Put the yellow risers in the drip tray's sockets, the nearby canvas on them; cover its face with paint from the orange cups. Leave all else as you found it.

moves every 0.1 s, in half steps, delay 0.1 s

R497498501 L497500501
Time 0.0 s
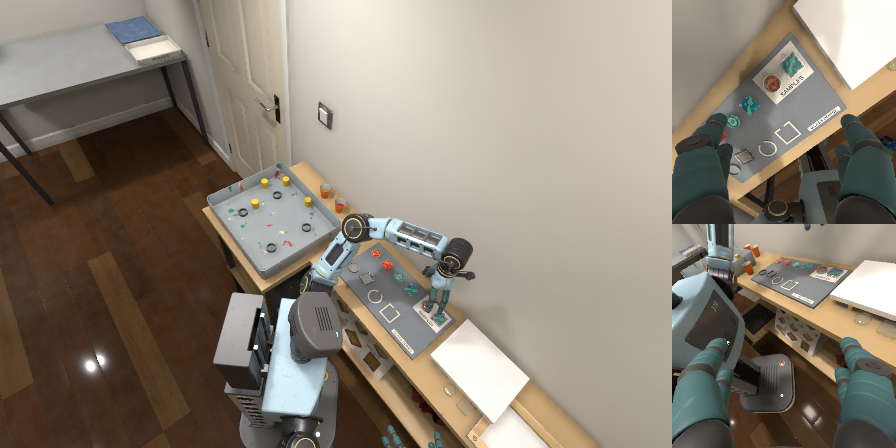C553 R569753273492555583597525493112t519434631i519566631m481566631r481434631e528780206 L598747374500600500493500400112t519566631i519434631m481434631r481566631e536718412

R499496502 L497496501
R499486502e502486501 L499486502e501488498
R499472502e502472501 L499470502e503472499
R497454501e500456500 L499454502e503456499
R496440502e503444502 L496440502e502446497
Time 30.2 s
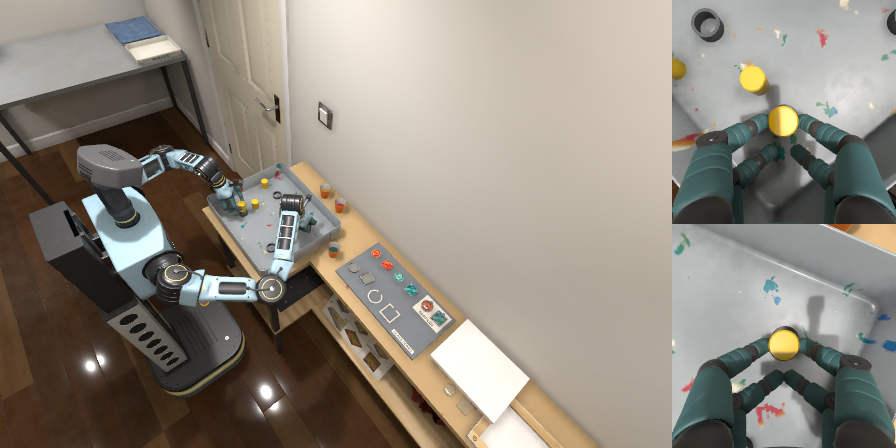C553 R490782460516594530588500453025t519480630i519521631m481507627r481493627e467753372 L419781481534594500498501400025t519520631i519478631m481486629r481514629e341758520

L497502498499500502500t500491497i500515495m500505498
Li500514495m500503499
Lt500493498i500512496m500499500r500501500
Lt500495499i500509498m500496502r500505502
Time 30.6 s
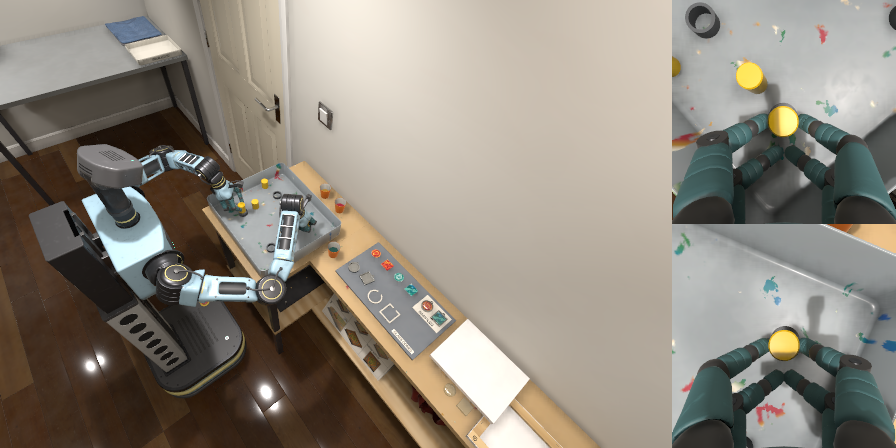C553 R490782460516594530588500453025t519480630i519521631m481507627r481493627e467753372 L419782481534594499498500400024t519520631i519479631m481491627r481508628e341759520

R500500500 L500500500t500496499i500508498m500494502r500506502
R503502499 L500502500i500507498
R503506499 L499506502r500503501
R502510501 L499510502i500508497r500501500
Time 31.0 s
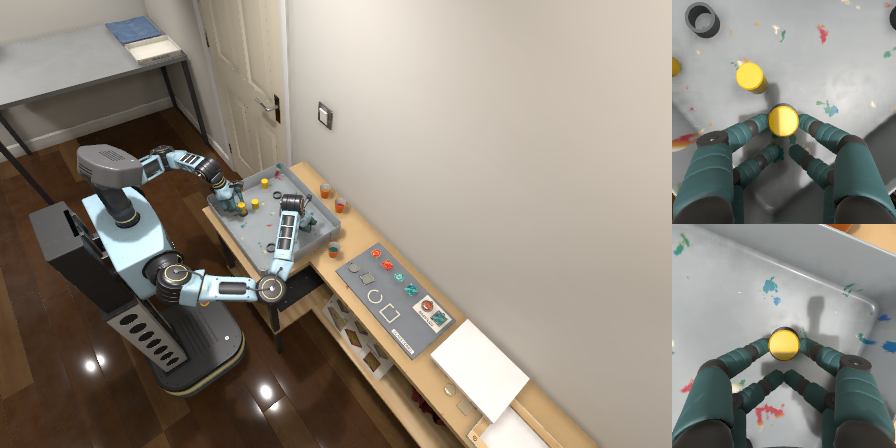C553 R490782461516594530588500453025t519480630i519521631m481507627r481493627e467753372 L419782481534594499498500400025t519520631i519478631m481486629r481514629e341759520

R500514500 L500514500t500494498i500510497m500502500r500499499
R498516499 L498516499t500493498i500512496m500503499r500497499
R498516499 L498518499t500492497i500513496m500505498r500496498
R498516499t500507498i500488496m500499500 L498518499t500494498i500510497m500503499r500497499
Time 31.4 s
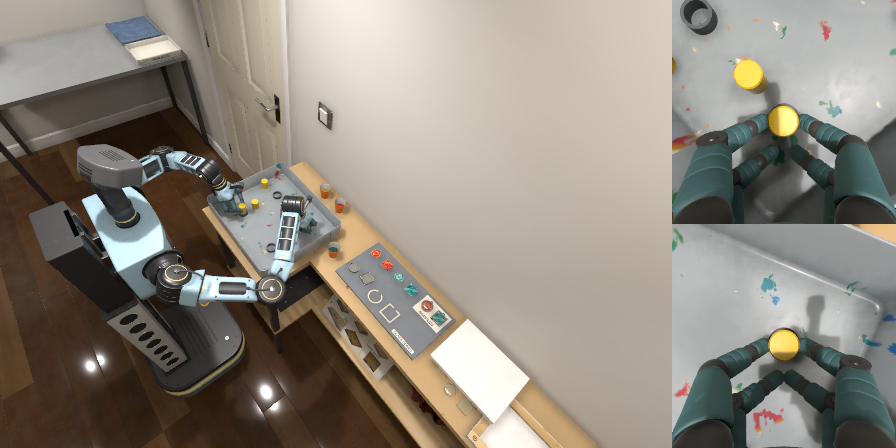C553 R490785461516594530588500453025t519480630i519521631m481507627r481493627e467754372 L419785481534594499498500400025t519520631i519479631m481487629r481513629e340759520

R498512499t500502500i500496499m500499500r500501500 Lt500498499i500503499m500499500r500501500
Rt500499500i500501500m500501500r500499500 Lt500501500i500499500m500496501r500504501
Rt500497500i500503500m500503500r500497500 Lt500503500i500497500m500494501r500506501
Rt500495500i500505500m500506500r500494500 Lt500505500i500495500m500492501r500507501
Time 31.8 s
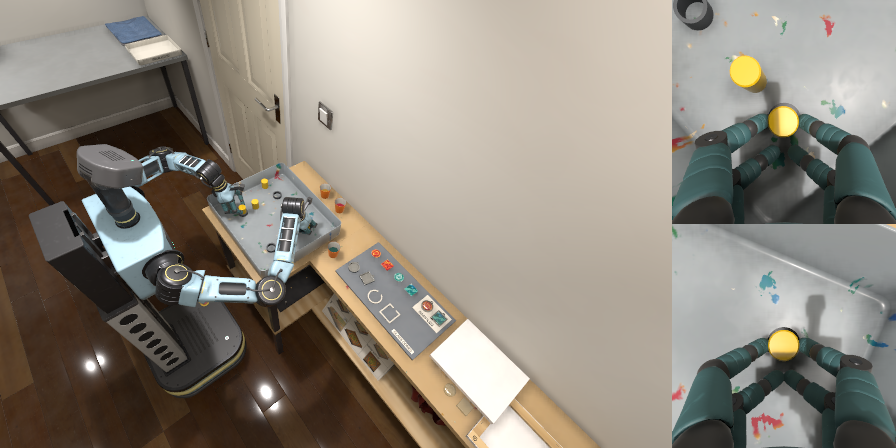C553 R490787461516594530588500453027t519478631i519522631m481507627r481492627e467754372 L419787481534594499498500400027t519521631i519477631m481487628r481513628e340760520

Rt500490500i500510500m500517503r500483503 L498500499t500511500i500489500m500486502r500514502
Rt500492500i500507500m500518503r500482503 Lt500508500i500493500m500487502r500513502
Rt500496500m500516503r500485503 Lt500505500i500496500m500489502
Rm500510502r500490502 Lr500506501
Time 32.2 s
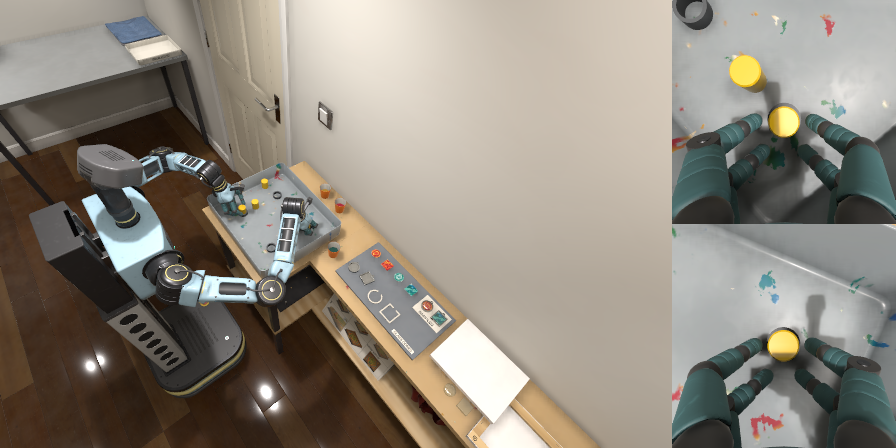C553 R491787461516594530588500453042t519470631i519529631m481519629r481480629e467754372 L419787481534594499498500400043t519529631i519470631m481477630r481523630e340760520

hold
Rm500503501 Lr500502500
Lm500499500
hold
Rm500501500
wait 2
Re502494501
Re508474496
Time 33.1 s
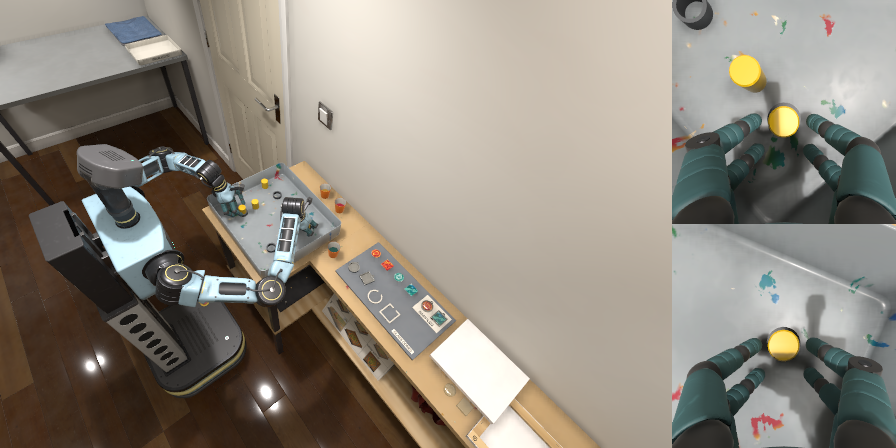C553 R490787461516594530588500453044t519470631i519530631m481530631r481471631e467754372 L419787481534594499498500400045t519530631i519469631m481470631r481530631e340760520

Re511460490
Re512450489
hold
hold
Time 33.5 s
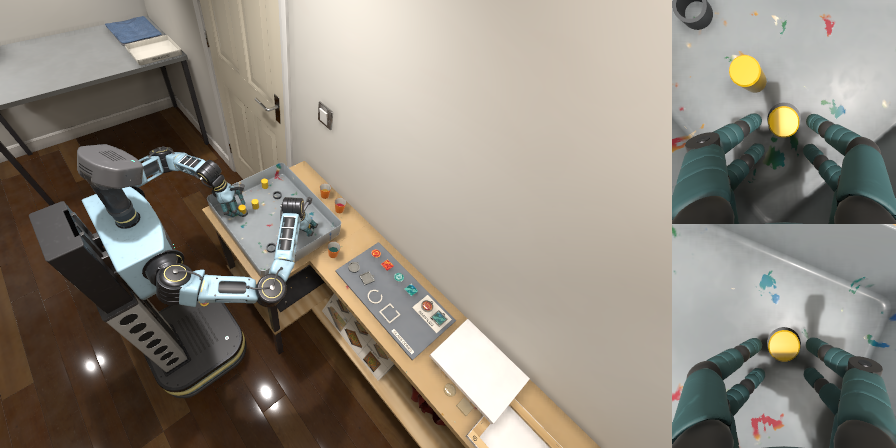C553 R490787461516594530588500453044t519470631i519530631m481530631r481471631e468750370 L419787481534594499498500400045t519530631i519469631m481470631r481530631e340760520

hold
hold
hold
L499476502501502498500
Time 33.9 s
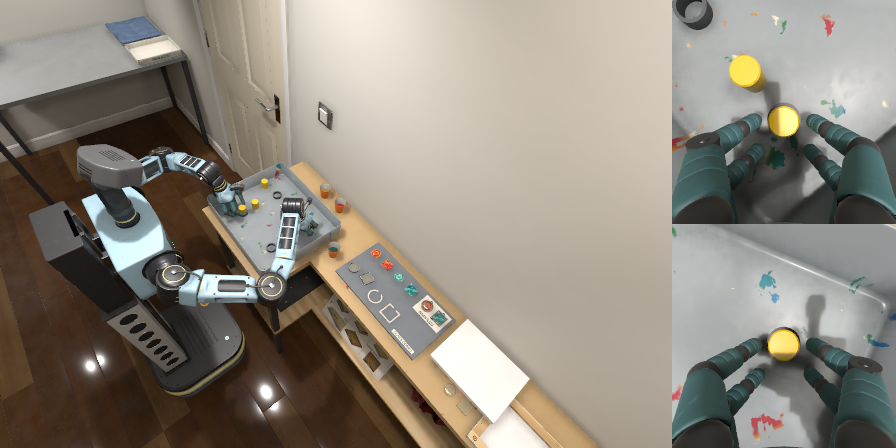C553 R490787461516594530588500453044t519470631i519530631m481530631r481471631e469747370 L419787481534594499498500400045t519530631i519469631m481470631r481530631e340760520

L503454507500506500500
L517444525502520504500
R498494499 L533450548503536507500
R496472499e502486504 L549464568504548508500
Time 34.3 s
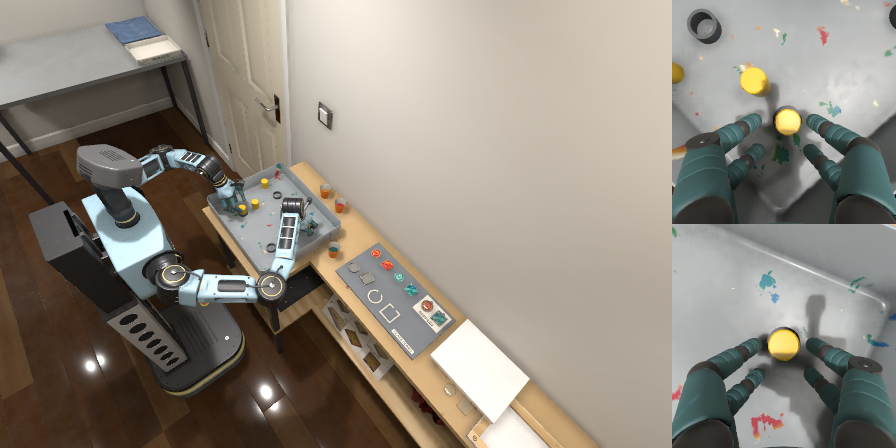C553 R490787461516594530588500453044t519470631i519530631m481530631r481471631e469747370 L421781483533594498492501400045t519530631i519469631m481470631r481530631e341758520

R489448502504500498500e504476505 L556480579504556508500
R462434518509500494500 L558490583506560509500
R432436534518502490500 L559496584506562509500
R401454552526502486500 L559498584506562509500
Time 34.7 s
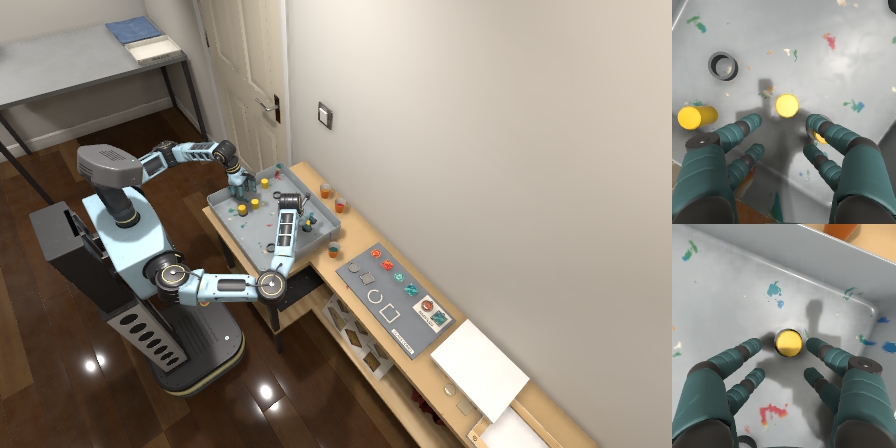C553 R488780462518593533588500453044t519470631i519530631m481530631r481471631e469744370 L429778495526596491463501407045t519530631i519469631m481470631r481530631e346754521

R383474562530502484500 L559498584506562509500
R372490567533502483500 L558498583506560509500
R367498568533502483500 L556498579507558507500
R367500568535502483500 L547498567507550507500
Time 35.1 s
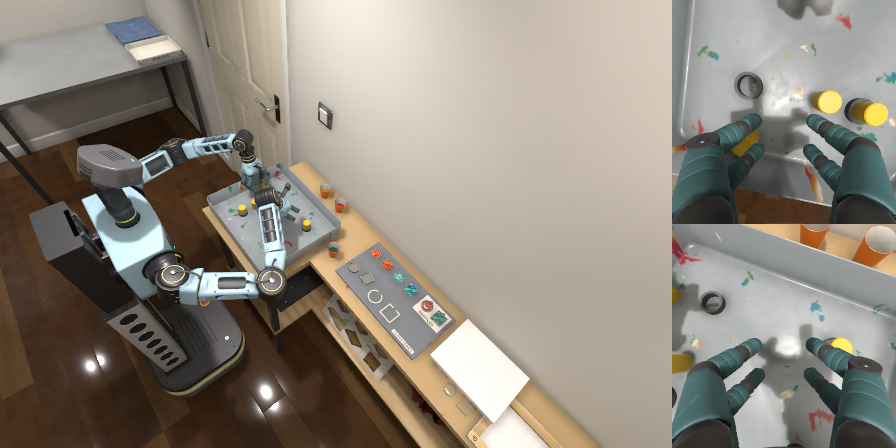C553 R473775471525586544588499452044t519470631i519530631m481530631r481471631e469745373 L438777507518597486437501422045t519530631i519469631m481470631r481530631e355748518

R367500568535502483500 L535498552507540504500
R368500569535502483500 L521498533
R373500565533502483500 L511500517504512501500
R389500556529500485500 L503500507
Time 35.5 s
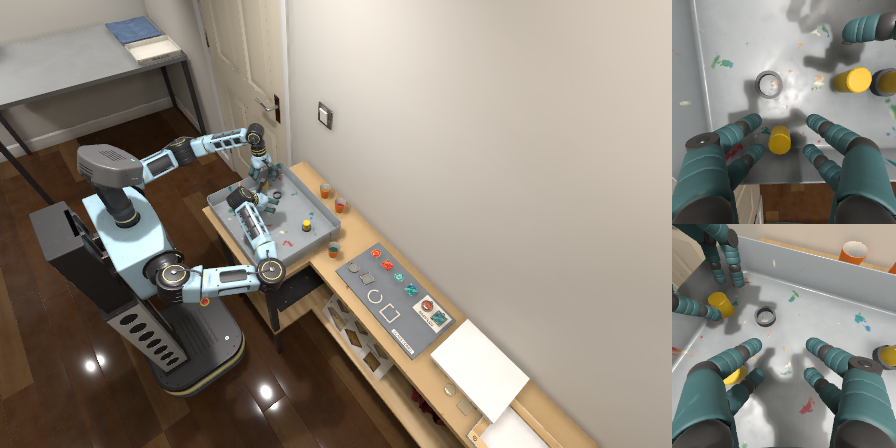C553 R450775484535572560586499450044t519470631i519530631m481530631r481471631e466749383 L445777517511598485420500440045t519530631i519469631m481470631r481530631e365743514

R411500544524500489500
R445498526517500492500
R471498512
hold
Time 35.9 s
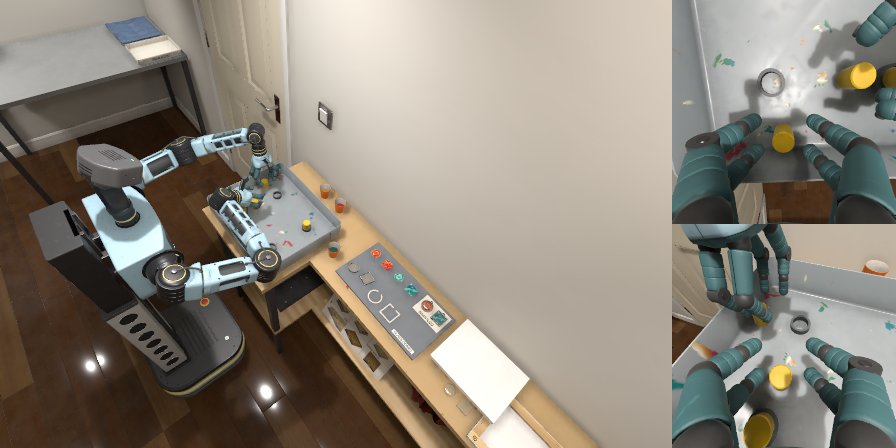C553 R437775491540562568586500449044t519470631i519530631m481530631r481471631e462752393 L445777518511598486419500441045t519530631i519469631m481470631r481530631e366742514

hold
R498500499500500500500
hold
R501502498 L498502499
R501512498 L499512497
R503526499 L499526497
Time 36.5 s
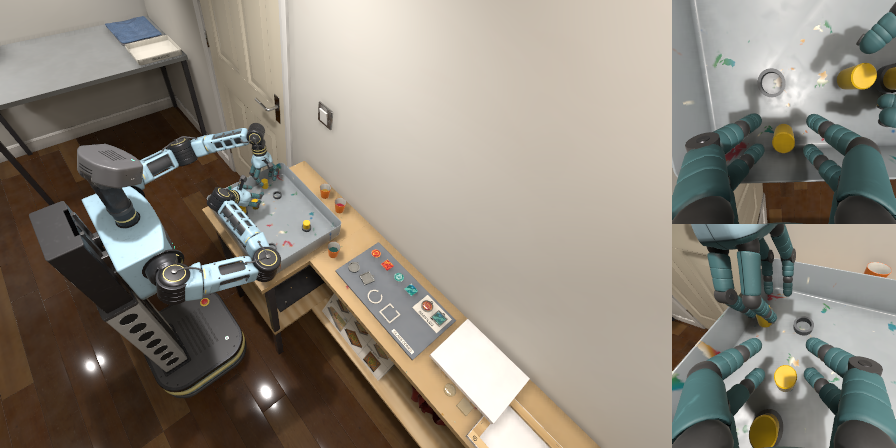C553 R437775492540561568586500449044t519470631i519530631m481530631r481471631e461752395 L445777517511598486419501441045t519530631i519469631m481470631r481530631e365742514

R502536501497500501500 L499534497499500502500
R502538501t500505500i500494500m500494500r500505500 L499536497t500494500i500506500m500506500r500494500
R500526500t500502500i500498500m500498500r500502500 L499528497t500498500i500502500m500502500r500498500
R501514498t500504500i500493499m500493499r500507499 Lt500495499i500508499m500508499r500493499
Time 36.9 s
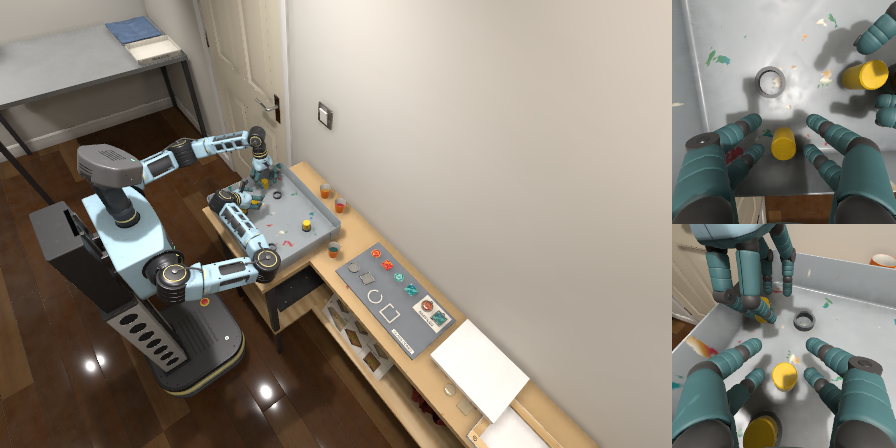C553 R437780492540562568586500449043t519471631i519530631m481529631r481471631e461754394 L445782517510598486419500441043t519530631i519470631m481471631r481529631e365744513

Rt500504500i500495500m500495500r500504500 Lt500495500i500505500m500505500r500495500
R499502497r500504500 L497500498i500505500m500505500
Rt500504501i500496501m500496501r500503501 Lt500496500i500504500m500505500r500496500
Rt500504500i500496500m500496500r500504500 Lt500496500i500505500m500504500r500496500
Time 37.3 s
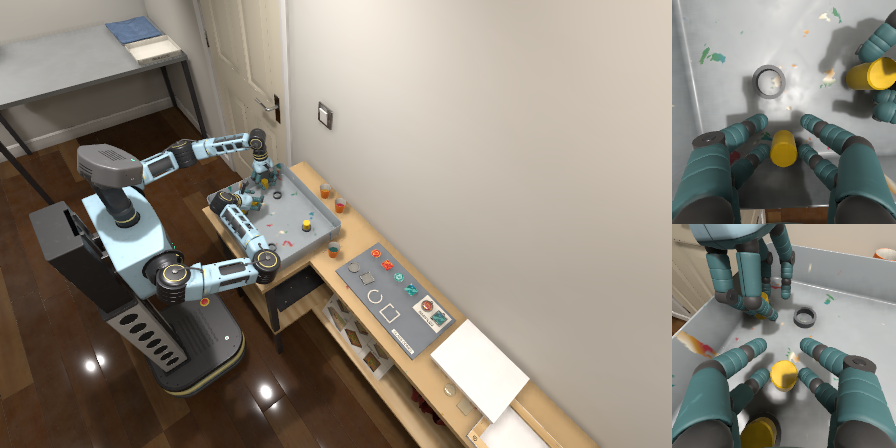C553 R437782492540562567586500449033t519475631i519524631m481524631r481476630e461755394 L445784517510598486419500441032t519524631i519476631m481477631r481524631e365745513

Rt500505500i500496500m500496500r500504500 Lt500499499i500503499m500503499r500497499
Rt500502499i500497499m500496499r500503499 Lt500496499i500507498m500508498r500492498
Rt500504498i500492497m500491497r500508497 Lt500493498i500511496m500514495r500487496
Rt500507497i500488495m500485495r500514495 Lt500492498i500512496m500515495r500486496
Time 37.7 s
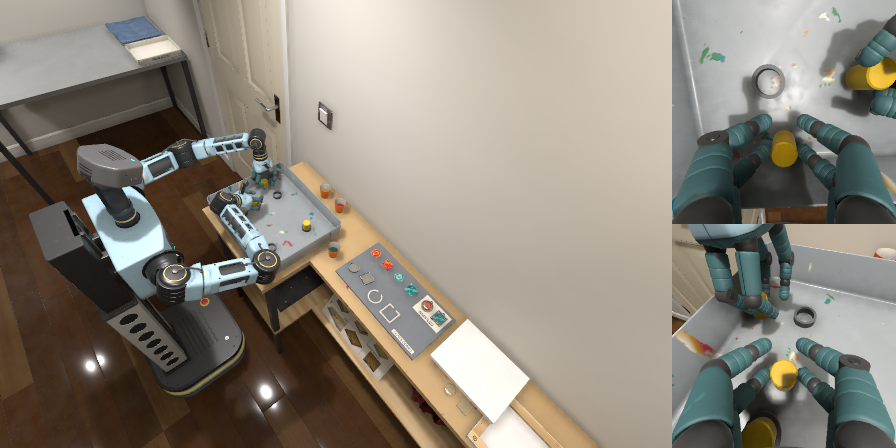C553 R437782492540562567586500449023t519480631i519520631m481522631r481478631e461755394 L445784517510598486419500441023t519520630i519481630m481479631r481522631e365745513

Ri500488496m500485495 Lt500495498i500508497m500514495
Ri500492497 Lt500498499
Ri500497499 Li500501500
R499494497 L499494497
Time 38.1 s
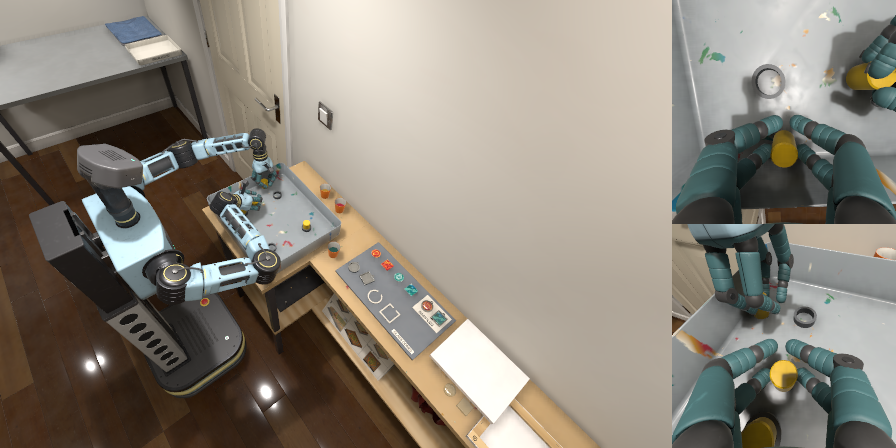C553 R437782492540562567586500449006t519487628i519508627m481520631r481479630e461755394 L445784517510598486419500441006t519513628i519491627m481480631r481521631e365745513

R501474496 L499476497
R503454488500498500500 L502456497500496500500
R516454458502486501500 L510454492500480500500
R532466423500474500500 L518464488500464500500
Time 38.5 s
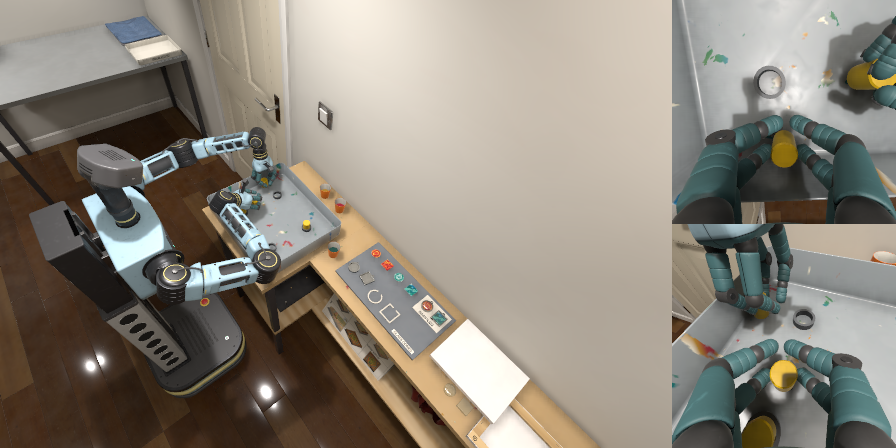C553 R437779491540562567586500449004t519487628i519508626m481520631r481479630e461753394 L445782517510598486420500440006t519513628i519491627m481480631r481521631e366744513

R546482394500464500500 L526480481500450500500
R554490378500458500500 L530490479500442500500
R553496372500456500500 L531496478501440498500
R552498369500454500500 L530498479501438498500e524506482
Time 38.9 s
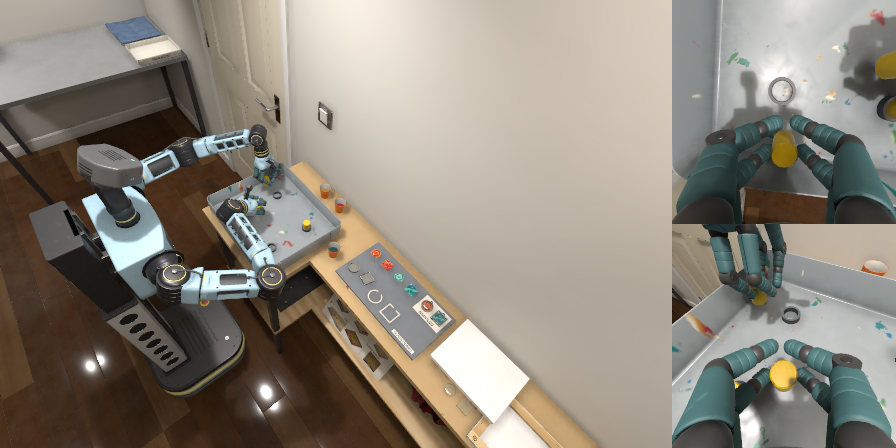C553 R443775478528562573593500464004t519487628i519508626m481520631r481479630e468750374 L449777515513598488435499424006t519513628i519491627m481480631r481521631e368742512

R552498369500454500500 L530498479501438498500
R552498369501454503500 L530498479500438500500
R552496374501456503500 L532498480500440500500
R551494383503460502500 L532498480500440500500
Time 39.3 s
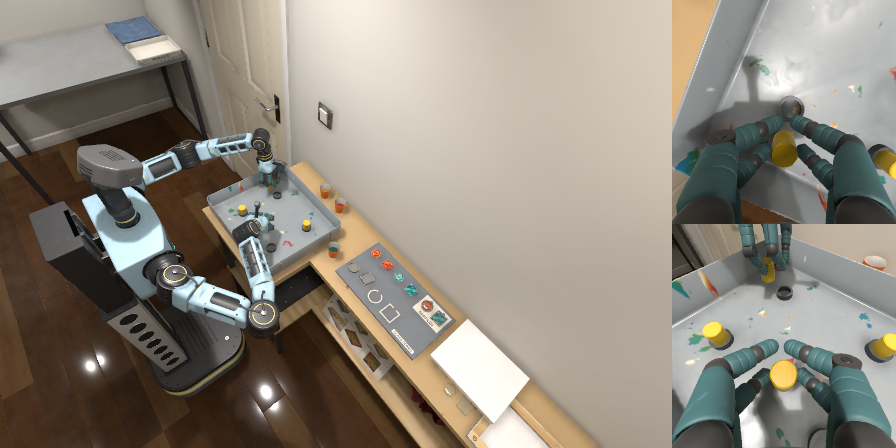C553 R450775460512563577599499485004t519487628i519508626m481520631r481479630e465744341 L453777513516598493460500408006t519513628i519491627m481480631r481521631e371742509

R541502408504468501500 L532498480500442500500
R531512434504476501500 L528500483501444498500
R518514462 L522510485501454498500
L515518491501466498500
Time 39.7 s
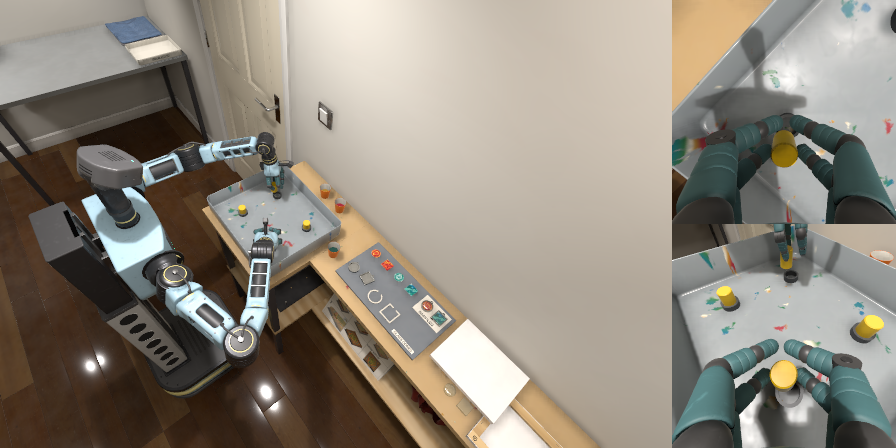C553 R458776442493562578600500508004t519487628i519508626m481520631r481479630e455738323 L460777509517599499496499400006t519513628i519491627m481480631r481521631e376741505

L508518496
hold
hold
hold
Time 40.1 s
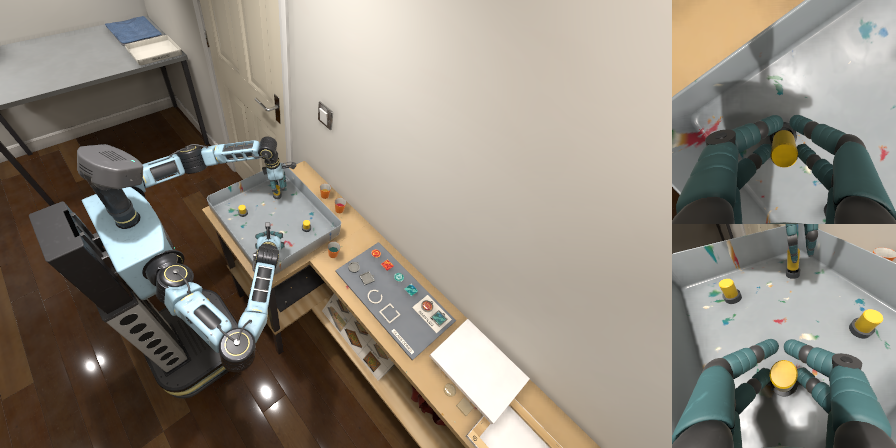C553 R459777440491562578599501511004t519487628i519508626m481520631r481479630e453738321 L462780508517598502510500401006t519513628i519491627m481480631r481521631e377742503

L496498499500500500500
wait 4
L494498501
R496498502
hold
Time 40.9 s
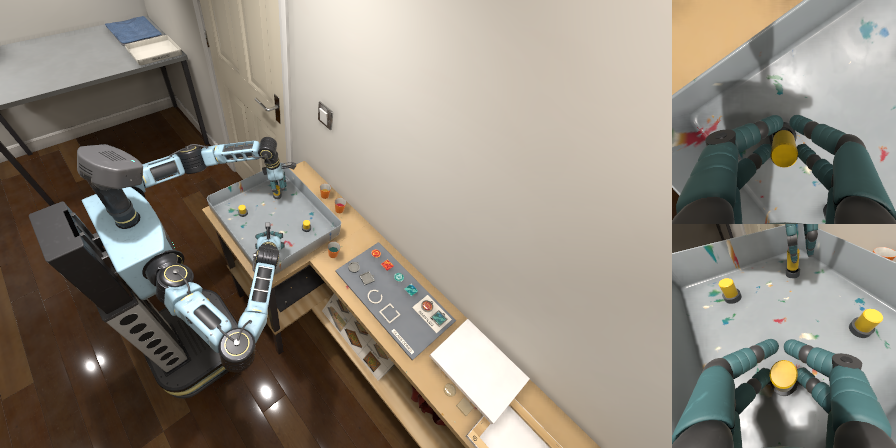C553 R459777439491562578599501511004t519487628i519508626m481520631r481479630e453738321 L462780508517599502511500401006t519513628i519491627m481480631r481521631e377742503

hold
L497500501
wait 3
R498500499 L498500499
R498502499 L500502500
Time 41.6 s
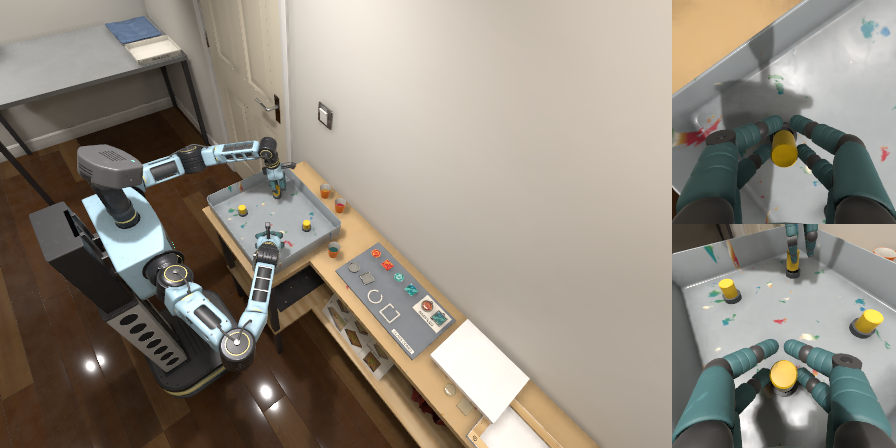C553 R459777440491562578599501511004t519487628i519508626m481520631r481479630e453738321 L462780509517599502511500401006t519513628i519491627m481480631r481521631e377742503

R500506500 L500504500
R499510502 L500508500
R497514501 L497512501
R497516501 L497516501
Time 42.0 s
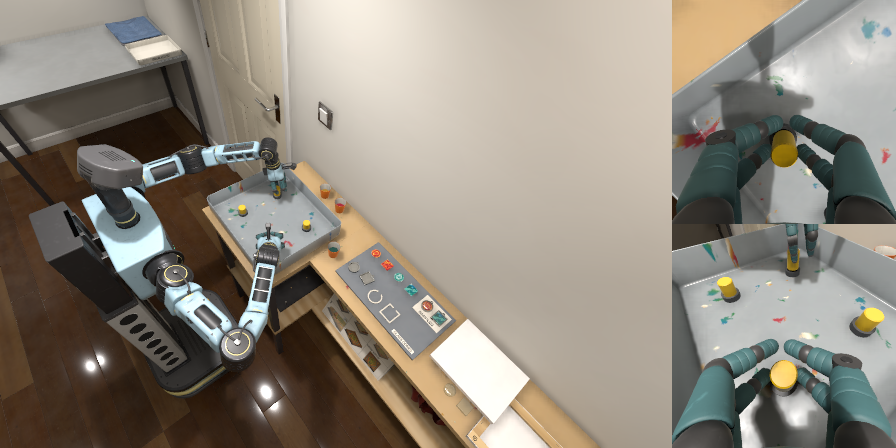C553 R459779440491562578599501511004t519487628i519508626m481520631r481479630e454738321 L462781508517599502511500401006t519513628i519491627m481480631r481521631e378742503

R496516499 L497518501
R496516499 L497516501
Rt500496501i500505502m500492497r500508497 L497512501t500504501i500495501m500508497r500492497
R497506501t500488503i500515504m500502500r500499500 Lt500511502i500486503m500498499r500502499
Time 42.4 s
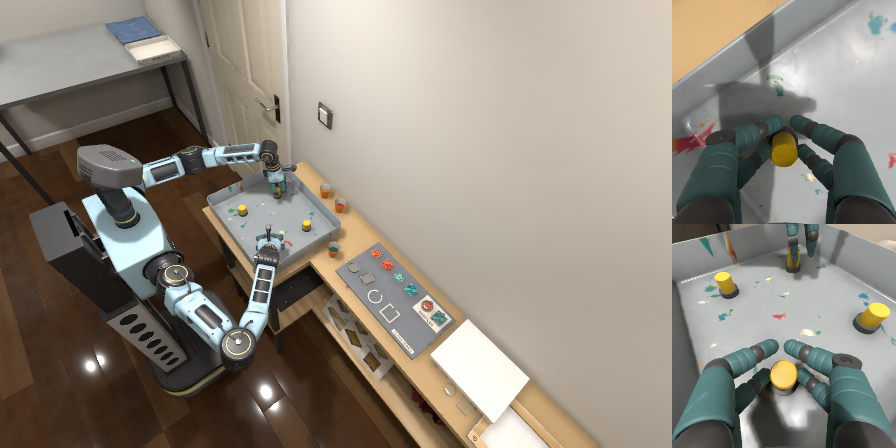C553 R459781440491562578599501511004t519487628i519508626m481520631r481479630e454738321 L462784509517599502511500401006t519513628i519491627m481480631r481521631e377743503

Rt500484503i500521504m500509500r500492500 Lt500516503i500480504m500491500r500508500
Rt500486502i500519503m500510500r500491501 Li500482503m500490500r500509500
Rm500509501r500491501 Lt500508501m500491501r500508501
Rt500497500m500504500r500496500 Lm500495501r500504501
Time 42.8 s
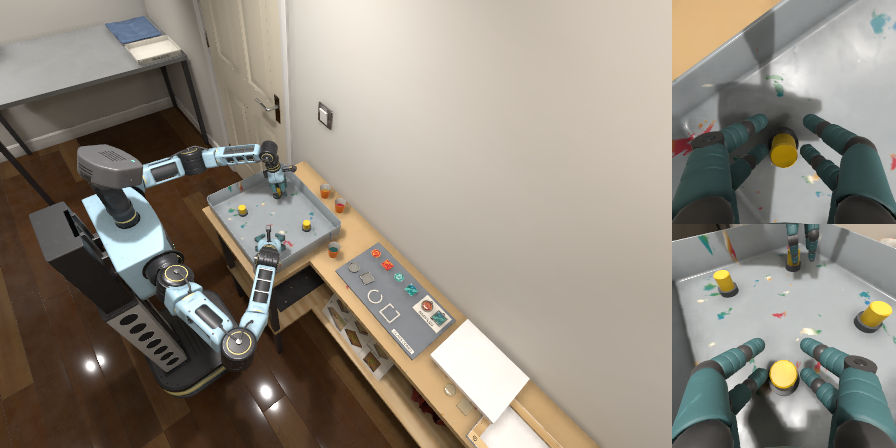C553 R459782440491562578599501511039t519472631i519526631m481528631r481472631e454739321 L462784509517599502511500401038t519528631i519474631m481473631r481527630e377744503

Lm500499500
Ri500501500
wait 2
R497472501t500488500i500512500m500512500r500488500 L496474499t500512500i500488500m500488500r500512500
R497440501t500476500i500524500m500524500r500476500 L496446499t500524500i500476500m500476500r500524500
R497402501t500474500i500527500m500527500r500473500 L491412499499500497500t500526500i500473500m500473500r500527499
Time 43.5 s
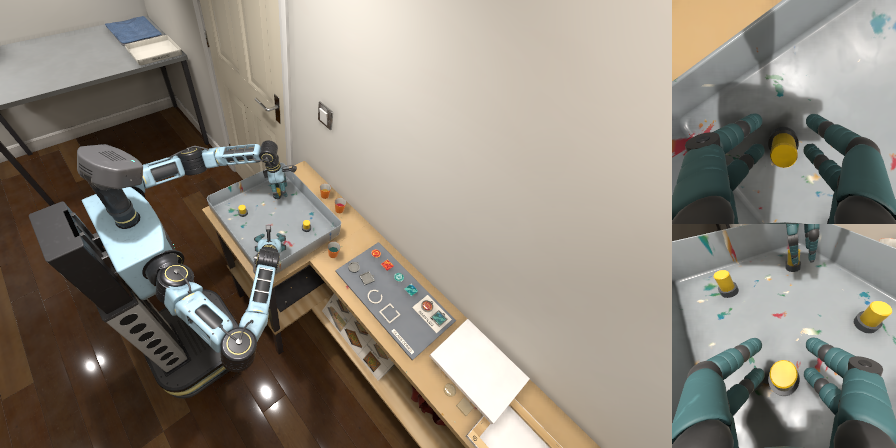C553 R459781440491562578599501511047t519468631i519531631m481531631r481469631e454738321 L462784509517599502511500401047t519532631i519469631m481469631r481531631e377743503

R497378501r500480500 L487388498500500493500r500520499
R503364509501504498500 L475374498500502486500
R510360521506510499500t500497500 L463370497501504477500e462472540
R528378545511522498500 L445380497501506465500t500501500m500498500e436498558
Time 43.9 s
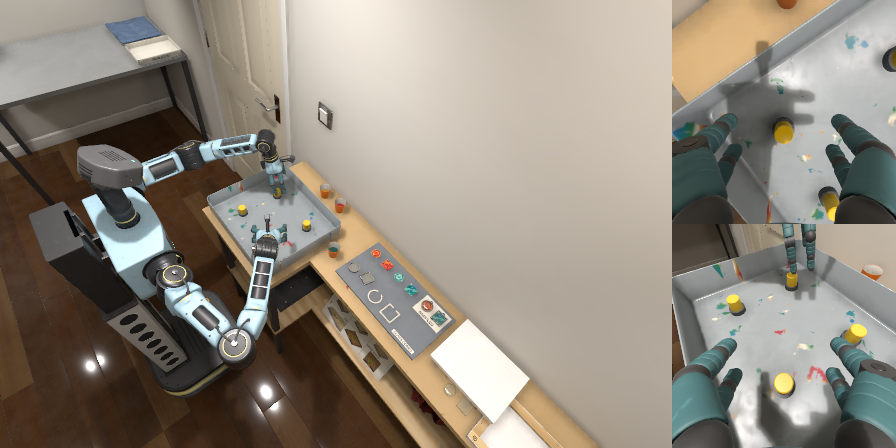C553 R460765440492562578599500510097t519443631i519557631m481556631r481443631e454736321 L461768508520598502511500401097t519557631i519443631m481444631r481557631e376737505

R544404565517534499500e539492554 L427392498501508455500e408522571
R551440572518540498500 L414418496502510446500
R547466564517536499500 L407442496501510441500
R531484544513526499500 L403468494502512439500
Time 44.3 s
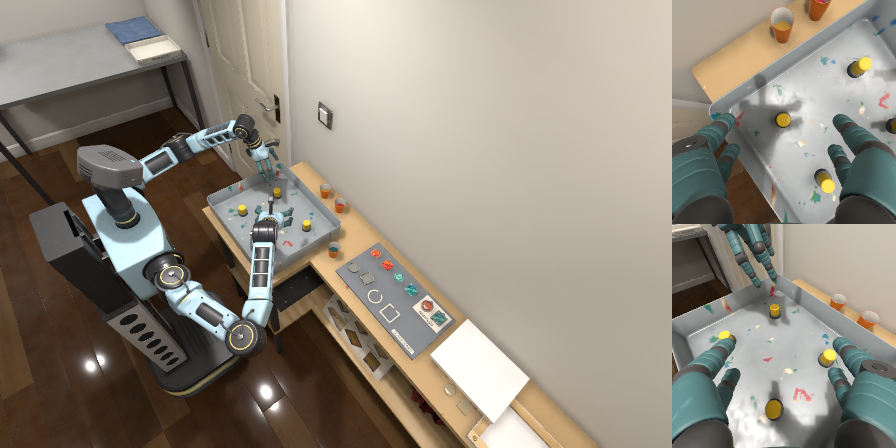C553 R466748448504557582600500496100t519442631i519558631m481558631r481442631e459735329 L452751508541591502507499400100t519558631i519442631m481442631r481558631e364739515

R516494523508514498500 L402484493500512438500
L403496491502512439500
L407500492502510442500
L422502492501510451500
